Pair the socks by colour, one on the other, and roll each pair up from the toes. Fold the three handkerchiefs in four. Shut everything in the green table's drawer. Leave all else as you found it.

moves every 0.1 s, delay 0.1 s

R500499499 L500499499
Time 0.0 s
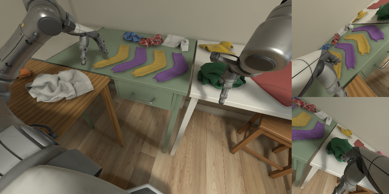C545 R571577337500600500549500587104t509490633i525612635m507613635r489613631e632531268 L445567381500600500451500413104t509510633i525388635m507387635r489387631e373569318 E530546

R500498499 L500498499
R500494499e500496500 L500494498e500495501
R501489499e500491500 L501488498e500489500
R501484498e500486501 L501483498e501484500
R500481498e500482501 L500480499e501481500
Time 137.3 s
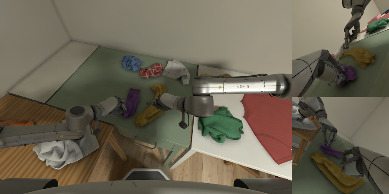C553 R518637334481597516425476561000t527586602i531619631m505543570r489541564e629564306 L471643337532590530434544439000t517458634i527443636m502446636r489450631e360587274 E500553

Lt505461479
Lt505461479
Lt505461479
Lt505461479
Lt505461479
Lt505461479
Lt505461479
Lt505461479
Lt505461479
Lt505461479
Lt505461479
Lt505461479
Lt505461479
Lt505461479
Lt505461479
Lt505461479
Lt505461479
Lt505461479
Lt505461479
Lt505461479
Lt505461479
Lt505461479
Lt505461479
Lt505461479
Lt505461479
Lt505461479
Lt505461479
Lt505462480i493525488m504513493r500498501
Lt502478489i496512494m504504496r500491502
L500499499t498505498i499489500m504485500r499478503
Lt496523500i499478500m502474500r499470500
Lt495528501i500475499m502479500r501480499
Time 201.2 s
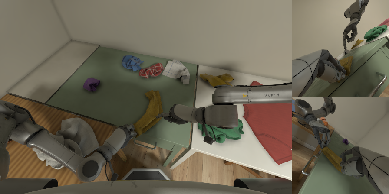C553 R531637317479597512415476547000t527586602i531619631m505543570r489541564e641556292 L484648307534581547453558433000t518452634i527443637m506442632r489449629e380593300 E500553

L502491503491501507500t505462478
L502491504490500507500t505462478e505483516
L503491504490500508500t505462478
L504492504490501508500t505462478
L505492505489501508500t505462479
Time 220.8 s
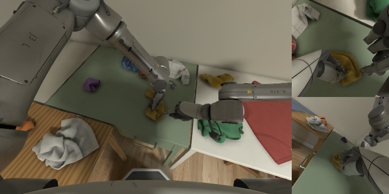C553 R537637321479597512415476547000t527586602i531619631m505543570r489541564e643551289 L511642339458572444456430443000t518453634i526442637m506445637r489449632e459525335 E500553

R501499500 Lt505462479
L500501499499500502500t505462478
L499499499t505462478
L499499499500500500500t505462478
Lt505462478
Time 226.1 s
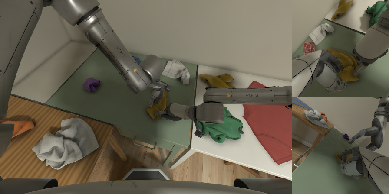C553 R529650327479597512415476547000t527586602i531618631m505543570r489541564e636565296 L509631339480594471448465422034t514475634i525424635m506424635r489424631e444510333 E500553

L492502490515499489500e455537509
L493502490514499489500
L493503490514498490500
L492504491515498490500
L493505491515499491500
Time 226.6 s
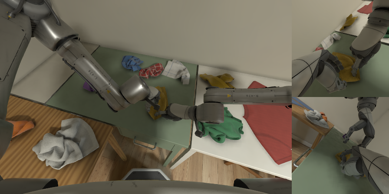C553 R529650326479597512415476547000t527586602i531618631m505543570r489541564e636565296 L507633335499600497446497416034t514475634i525424635m506424635r489424631e424530336 E500553

L493506492514499491500
L494508493514499492500e487539500
L494510493514499492500e490539498
L494512493514499492500
L494512494513499492500e487545493
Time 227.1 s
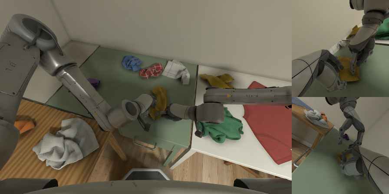C553 R530650327479597512415476547000t527586602i531618631m505543570r489541564e636565296 L505637332514596522449527418034t514475634i525424635m506424635r489424631e417551335 E500553

L496508496508499495500e490531494
Le496513497
hold
hold
L500503503500505500500t500499500i500501500m500502500r500502500e488502496
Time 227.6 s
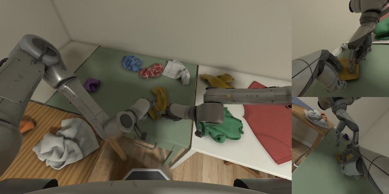C553 R530650327479597512415476547000t527586602i531618631m505543570r489541564e636565296 L504639331518594529451534420034t514475634i525424635m506424635r489424631e415559334 E500553

L501505506500511500500t500497500m500501500e480502493
L500506507501514500500t501488498i499506499m500504499r500502500e480499493
R499498499 L500505506501514500500t500498500i500502500m500502500e485492496
R502493497 L500505505500513500500t500493498i499504499m500503499r500504500
R504488496 L501505503500513500500t499505501i500499501m501500500r500500501
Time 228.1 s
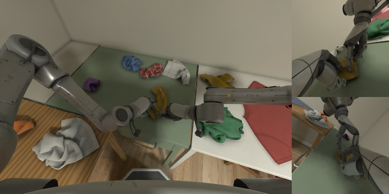C553 R530649326479597512415476547000t527586602i531618631m505543570r489541564e637564295 L505642334524594525435535433024t516468633i525428635m506428635r489427631e407557331 E500553

R506486495 L500505501500509500500t499504501r500499500
R507486494 L500505499500505500500
R510486494 L501505498
R512486493 L502504497500502499500
R515486492 L502504496500503499500
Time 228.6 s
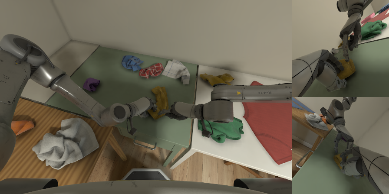C553 R535641324479597512415476547000t527586602i531618631m505543570r489541564e641556292 L506644334527594522428535440028t515472634i525427636m507427635r489426631e405558330 E500553

R516488491 L502504496
R510492495 L502503496500501500500e506501502
Le503499502
hold
R499500499 Lt499503501m499499501
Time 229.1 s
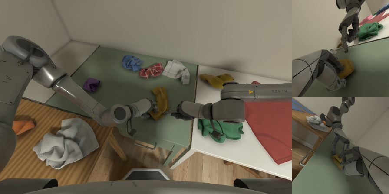C553 R539638322479597512415476547000t527586602i531618631m505543570r489541564e643550288 L507646333527594521427535441026t515469634i525427636m507427635r489426631e406558331 E500553

Lt499504501
L499501500500500500500t500501500i500503499m500501500r500502500
L500502500t500497501i500506500m500505500r500505500
Lm500506500
Lt500497501i500505500m500505500r500505500
Lt501496500i500507500m500506500r500505500
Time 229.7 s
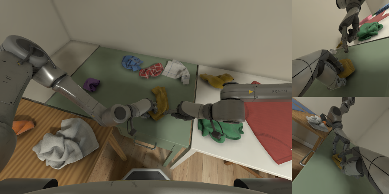C553 R540638322479597512415476547000t527586602i531618631m505543570r489541564e643550288 L507646333527594521427534441018t516466635i525432636m506431636r489431631e406558331 E500553

Lt501495500i500507500m500506500r500505500
Lt501495500i500507500m500506500r500505500
Lt501495500i500509499m500507499r500505500
Lt501494500i500509499m500507499r500505500
R499499499 Lt501494500i499510498m500507499r500505500
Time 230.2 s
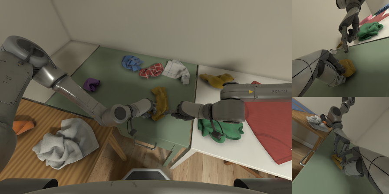C553 R539638322479597512415476547000t527586602i531618631m505543570r489541564e643550288 L507646333527594522427535442005t517460635i526440637m507438636r489439631e406558331 E500553

Lt501493500i499504499m500502499r500505500
Lt501492499r500505500
Lt501488496i498508497m500506498r500506500
Lt503474489i496517493m499511496
Lt505461480i494524489m499514494
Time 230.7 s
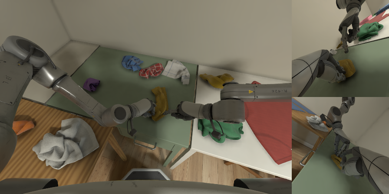C553 R540638322479597512415476547000t527586602i531618631m505543570r489541564e643550288 L507646333527594522427535442000t517458636i525444636m507441636r489447632e406558331 E500553

Lt506457477i494525488m499512494
Lt506457477
L499502499t506458477
L500502500t506458477
L501503500t506459477
L501503500t506459477
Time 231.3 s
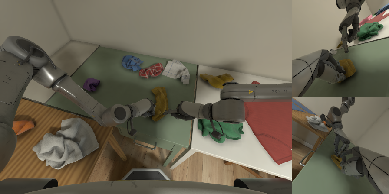C553 R540638322479597512415476547000t527586602i531618631m505543570r489541564e643550288 L507646334527594522427535442000t517456635i526444636m506445635r489449631e406558331 E500553

Lt506459478
L501503501t506459478
Lt506459478
L501504501t506459478
L501504501t506459478
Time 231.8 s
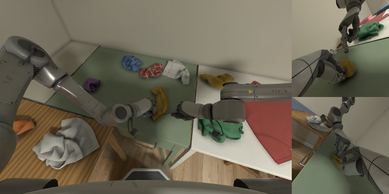C553 R540638322479597512415476547000t527586602i531618631m505543570r489541564e643550289 L508646334527594522427535442000t517456635i526444636m506445635r489449631e407558331 E500553

Lt506459478
Lt506459478
Lt506459478
Lt506459478
Lt506459478
Lt506459478
Lt506459478
Lt506459478
L500503500499499501500t506459478
R500499501 L501497501497498503500t506459478
R502499502 L502491502495497506500t506459478
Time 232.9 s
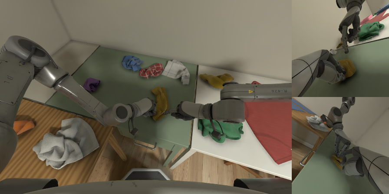C553 R540638322479597512415476547000t527586602i531618631m505543570r489541564e643550289 L509645334526594520427533440000t517456635i526444636m506445634r489449631e408557332 E500553

R503499502 L503488502494497508500t506459478e521469510
R503499502 L504487502494496508500t506459477
R503498503 L504488502493495508500t506459477
R503498504 L504489504492495509500t506459477
R503499504 L505491505491494509500t506459477
